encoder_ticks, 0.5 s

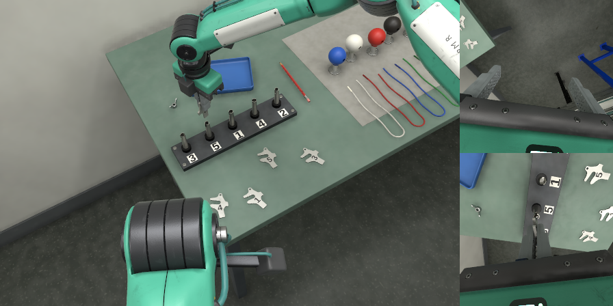R joints -64 136 34 67 124 -67 -54, 691 -501 155, -1 -1 -100, -87 50 0, 4. L joints 111 15 -89 90 -70 96 -104, 550 -15 369, 0 0 -100, 0 100 0, 110. Torso joints 633. Camera 446 106 937, 17 -52 -84, -98 -20 -7
1316,3599,2438,2806,3455,1291,1439,4,3310,2224,1032,3070,1252,3143,860,110,633

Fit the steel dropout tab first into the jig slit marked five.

1304,3604,2427,2809,3457,1319,1437,0,3310,2224,1032,3070,1252,3143,859,110,633
